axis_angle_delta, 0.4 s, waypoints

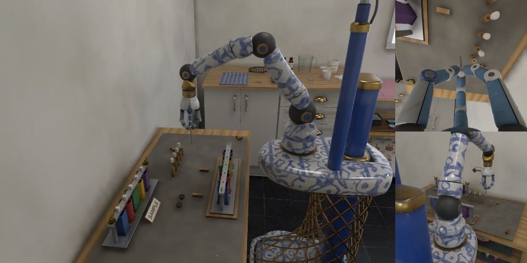R 544 5 1065, 1 0 -100, 95 -32 1, 9, tips 0 -12 146, 12 6 146, -11 6 146. Base. Camera 271 1263 1681, 17 -88 -45, -98 -17 -4

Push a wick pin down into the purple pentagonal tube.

position: -13.7 5.5 4.0; rotation: 0.04 0.01 -1.00 8.9; gripper: 0.0; thumb: 0.0 1.2 -0.6; index: -1.5 -0.8 -0.9; middle: 1.5 -0.8 -0.9
base: 0.0 0.0 0.0
